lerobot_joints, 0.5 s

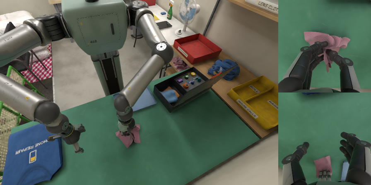R joints 101 43 -118 97 -69 5 -37, 539 -274 128, -1 0 -100, -100 0 1, 88, tips 0 -54 145, 23 51 147, 0 52 147, -23 52 147. L joints 86 2 -108 69 -71 3 68, 555 -19 68, 0 -1 -100, 1 100 -1, 3, tips 0 12 145, 23 0 145, 0 -9 147, -23 -2 146. Torso joints 767. Base. Camera 828 -50 820, -55 21 -81, 36 93 0
{"right_j1.pos": 101.1, "right_j2.pos": 43.0, "right_j3.pos": -118.2, "right_j4.pos": 97.2, "right_j5.pos": -68.8, "right_j6.pos": 5.4, "right_j7.pos": -36.9, "right_grip.pos": 70, "right_thumb_x.pos": 0.0, "right_thumb_y.pos": -53.9, "right_thumb_z.pos": 144.9, "right_index_x.pos": 23.0, "right_index_y.pos": 51.5, "right_index_z.pos": 146.7, "right_middle_x.pos": 0.0, "right_middle_y.pos": 51.7, "right_middle_z.pos": 146.6, "right_ring_x.pos": -23.0, "right_ring_y.pos": 51.6, "right_ring_z.pos": 146.9, "left_j1.pos": 85.8, "left_j2.pos": 2.3, "left_j3.pos": -107.7, "left_j4.pos": 69.3, "left_j5.pos": -71.0, "left_j6.pos": 2.6, "left_j7.pos": 67.8, "left_grip.pos": 3, "left_thumb_x.pos": 0.0, "left_thumb_y.pos": 12.0, "left_thumb_z.pos": 145.1, "left_index_x.pos": 23.0, "left_index_y.pos": 0.1, "left_index_z.pos": 145.2, "left_middle_x.pos": 0.0, "left_middle_y.pos": -9.0, "left_middle_z.pos": 147.1, "left_ring_x.pos": -23.0, "left_ring_y.pos": -2.3, "left_ring_z.pos": 146.0, "t1.pos": 767.5, "forward.pos": 0.0, "left.pos": 0.0, "turn_left.pos": 0.0}

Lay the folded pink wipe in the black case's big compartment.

{"right_j1.pos": 101.1, "right_j2.pos": 43.0, "right_j3.pos": -118.2, "right_j4.pos": 97.2, "right_j5.pos": -68.8, "right_j6.pos": 5.5, "right_j7.pos": -36.9, "right_grip.pos": 70, "right_thumb_x.pos": 0.0, "right_thumb_y.pos": -53.8, "right_thumb_z.pos": 145.0, "right_index_x.pos": 23.0, "right_index_y.pos": 51.8, "right_index_z.pos": 146.7, "right_middle_x.pos": 0.0, "right_middle_y.pos": 52.1, "right_middle_z.pos": 146.5, "right_ring_x.pos": -23.0, "right_ring_y.pos": 51.9, "right_ring_z.pos": 146.8, "left_j1.pos": 89.8, "left_j2.pos": 2.3, "left_j3.pos": -110.0, "left_j4.pos": 72.1, "left_j5.pos": -70.0, "left_j6.pos": 6.2, "left_j7.pos": 70.6, "left_grip.pos": 0, "left_thumb_x.pos": 0.0, "left_thumb_y.pos": -0.4, "left_thumb_z.pos": 139.7, "left_index_x.pos": 23.0, "left_index_y.pos": 3.4, "left_index_z.pos": 143.6, "left_middle_x.pos": 0.0, "left_middle_y.pos": -0.9, "left_middle_z.pos": 143.8, "left_ring_x.pos": -23.0, "left_ring_y.pos": 2.6, "left_ring_z.pos": 143.7, "t1.pos": 767.1, "forward.pos": 0.0, "left.pos": 0.0, "turn_left.pos": 0.0}
